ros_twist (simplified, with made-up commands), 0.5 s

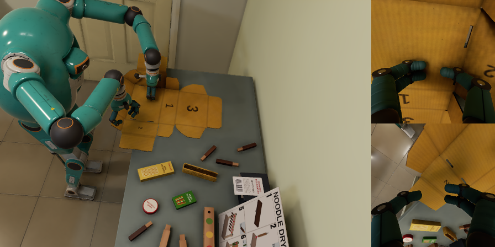R 374 -183 932, 14 2 -99, 70 71 11, 40, tips 0 -29 130, 12 28 131, -12 28 131. L 460 55 852, 0 0 -100, 1 100 0, 24, tips 0 21 129, 12 -20 130, -12 -20 130. Base. Camera 556 -1010 1956, 5 63 -77, 99 3 10

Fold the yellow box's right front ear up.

right_twist: {linear: {x: -0.132, y: 0.033, z: -0.051}, angular: {x: 0.01, y: 0.13, z: -0.61}}
right_gripper: {position: 0.040}
right_thumb: {thumb_x: 0.000, thumb_y: 0.000, thumb_z: 0.000}
right_index: {index_x: 0.000, index_y: 0.000, index_z: 0.000}
right_middle: {middle_x: 0.000, middle_y: 0.000, middle_z: 0.000}
left_twist: {linear: {x: -0.001, y: 0.001, z: -0.016}, angular: {x: 0.00, y: 0.00, z: 0.00}}
left_gripper: {position: 0.026}
left_thumb: {thumb_x: 0.000, thumb_y: 0.000, thumb_z: 0.000}
left_index: {index_x: 0.000, index_y: 0.000, index_z: 0.000}
left_middle: {middle_x: 0.000, middle_y: 0.000, middle_z: 0.000}
cmd_vel: {linear: {x: 0.000, y: 0.000}, angular: {z: 0.000}}
